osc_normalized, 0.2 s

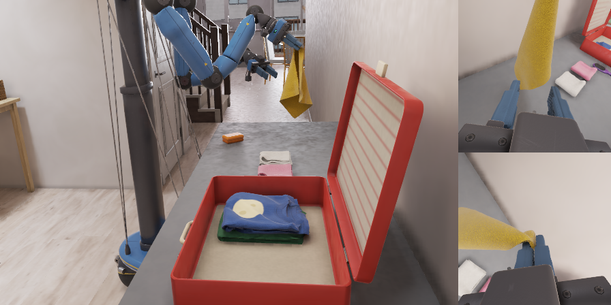R 595 -26 429, 79 -19 -58, 55 -20 81, 7. L 478 127 290, 60 -70 -37, -76 -65 0, 44. Base. Camera 529 -1787 574, -13 94 -32, 99 12 -4

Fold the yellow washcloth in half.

[0.001, -0.003, -0.002, 0.191, -0.004, -0.064, 0.99, 0.000, 0.000, 0.000, 0.000, 0.000, 0.000, 0.07, 0.000, 0.000, 0.000]
